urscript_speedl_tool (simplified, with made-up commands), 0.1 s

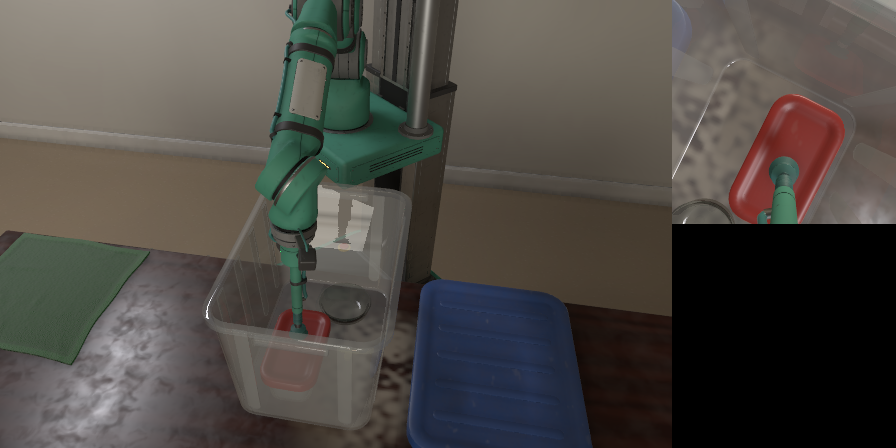R -65 744 655, -1 100 -6, -90 -3 -42, 40. Camera 844, 0 61 79, 100 0 0

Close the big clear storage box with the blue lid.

speedl(in_tool([0.023, -0.048, -0.157, -0.21, 0.34, -0.08]), a=5)
rq_move(0)
